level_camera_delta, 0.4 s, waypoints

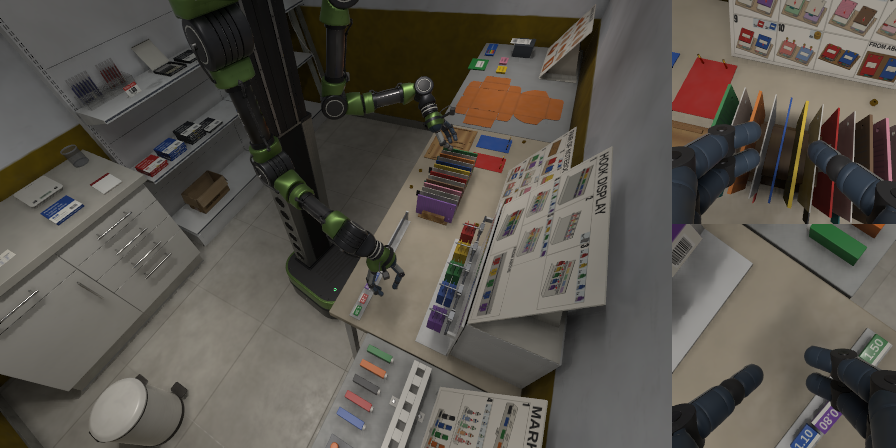R 58 884 452, 13 94 -32, -97 6 -22, 31, tips 0 -25 145, 12 24 147, -12 24 147. L 370 781 1016, 60 77 -24, -37 0 -93, 36, tips 0 27 145, 12 -26 147, -12 -26 147. Base. Camera 996, -9 77 63, 99 12 0

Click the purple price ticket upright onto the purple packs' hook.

R469528535526551513501t500500500i500501500m500501500 L500500500500500500501t500500500i500500500m500500500 B500500500
